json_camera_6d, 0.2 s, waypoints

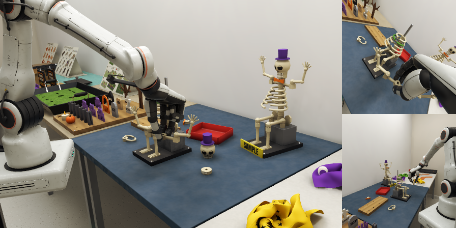R -29 65 1097, 6 95 30, 51 -29 81, 14, tips 21 48 176, 34 83 178, 9 84 178, -15 61 79, -31 60 72. Camera 542, -7 -95 -30
{"arm": {"position": [-0.029, 0.065, 1.097], "rotation": [-0.858, -0.105, 0.502, 0.509, -0.290, 0.810], "gripper": 0.014, "thumb": [0.021, 0.048, 0.176], "index": [0.034, 0.083, 0.178], "middle": [0.009, 0.084, 0.178], "ring": [-0.015, 0.061, 0.079], "little": [-0.031, 0.060, 0.072]}}

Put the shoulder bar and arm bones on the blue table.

{"arm": {"position": [-0.026, 0.115, 1.103], "rotation": [-0.895, -0.085, 0.439, 0.443, -0.293, 0.847], "gripper": 0.000, "thumb": [0.023, 0.067, 0.171], "index": [0.032, 0.075, 0.175], "middle": [0.009, 0.075, 0.174], "ring": [-0.015, 0.061, 0.079], "little": [-0.031, 0.060, 0.072]}}
